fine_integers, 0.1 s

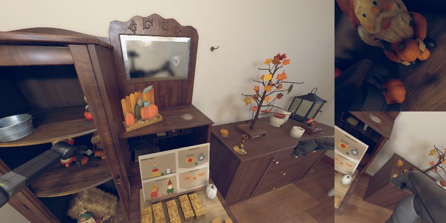R 314 -396 487, 0 0 -100, 99 14 0, 96, tips 15 -12 123, 21 106 124, 4 106 125, -13 107 122, -28 104 102. L 541 577 178, -1 23 -97, -98 -20 -3, 48, tips 15 -16 124, 21 -79 125, 4 -78 125, -12 -72 122, -28 -74 109. Base. Camera 83 7 768, 89 6 -45, 7 -100 0
31382,-39635,48716,-20639,-23662,-11,9600,1494,-1205,12306,2111,10566,12423,395,10634,12532,-1254,10670,12162,-2814,10437,10222,54096,57683,17819,-23023,18660,2286,4819,1505,-1553,12442,2114,-7907,12545,376,-7837,12521,-1215,-7236,12202,-2771,-7409,10937,0,0,0

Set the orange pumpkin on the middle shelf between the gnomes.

31355,-39638,48712,-20625,-23652,-18,9600,1492,-1200,12307,2113,10562,12425,393,10631,12533,-1256,10665,12164,-2815,10434,10224,56707,59177,16431,-23919,17523,2963,3325,1586,-2880,12253,2081,-6976,12441,400,-7219,12409,-1217,-7231,12205,-2775,-7392,10937,-6,-3,-1
